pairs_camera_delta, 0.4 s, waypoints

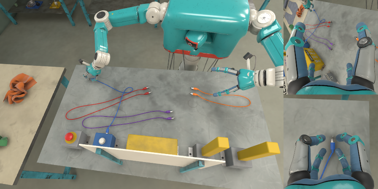R -334 -122 1013, -56 36 75, 64 -39 66, 36, tips 0 -25 123, 25 0 124, 0 25 123, -25 0 123. L 335 -56 675, -69 2 73, 44 -79 44, 126, tips 0 73 123, 73 0 123, 0 -73 123, -73 0 123. Base. Camera 860, -7 -48 -87

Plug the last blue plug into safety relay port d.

R: position x=-2 y=-2 z=+10 rotation rx=-0.2 ry=+0.0 rz=+0.2 grip=+1 thumb thumb_x=+0 thumb_y=+0 thumb_z=+0 index index_x=+0 index_y=+0 index_z=+0 middle middle_x=+0 middle_y=+0 middle_z=+0 ring ring_x=+0 ring_y=+0 ring_z=+0 | L: position x=+0 y=+0 z=+0 | base forward=+0 left=+0 turn_left=+0.0
